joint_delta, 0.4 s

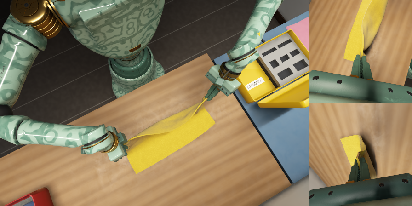R joints 88 56 -89 109 101 -85 -10, 507 -249 165, 24 12 -96, -97 3 -23, 3. L joints 94 50 -96 108 104 -59 166, 515 140 191, 25 -47 -85, -97 -11 -22, 3. Torso joints 323. Base. Camera 545 -128 874, -17 10 -98, 51 86 -1

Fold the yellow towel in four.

R470515488527491513500497 L472516487532482513506498 B500500500
